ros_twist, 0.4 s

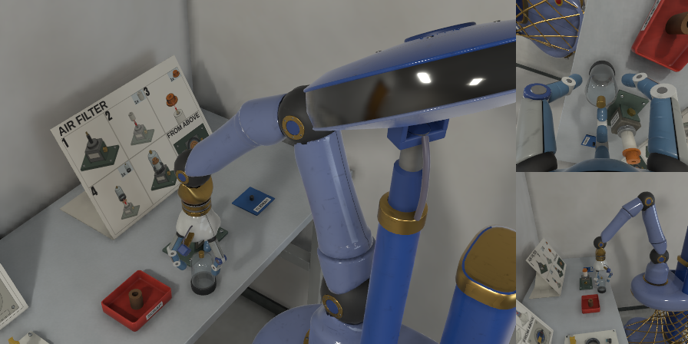R 421 -4 82, -2 0 -100, 99 -13 -2, 66, tips 0 -41 147, 36 20 147, -36 21 147. Base. Camera -275 736 1138, 46 -63 -63, -81 -59 0

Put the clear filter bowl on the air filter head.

twist: {linear: {x: 0.000, y: 0.000, z: -0.077}, angular: {x: 0.00, y: 0.00, z: 0.00}}
gripper: {position: 0.066}
thumb: {thumb_x: 0.000, thumb_y: 0.000, thumb_z: 0.000}
index: {index_x: 0.000, index_y: 0.000, index_z: 0.000}
middle: {middle_x: 0.000, middle_y: 0.000, middle_z: 0.000}
cmd_vel: {linear: {x: 0.000, y: 0.000}, angular: {z: 0.000}}
